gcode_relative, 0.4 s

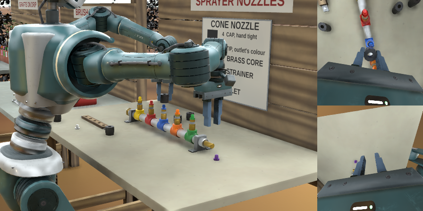R 383 -321 169, 0 0 -100, -99 -11 0, 28. L 501 123 153, 10 23 -97, 92 -40 0, 32. Base. Camera -441 -1351 499, 52 83 -21, 85 -53 0

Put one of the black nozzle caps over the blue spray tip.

T2 G91 G1 X3.7 Y8.6 Z-2.9 A0.2 B-0.1 C0.0 S0.0
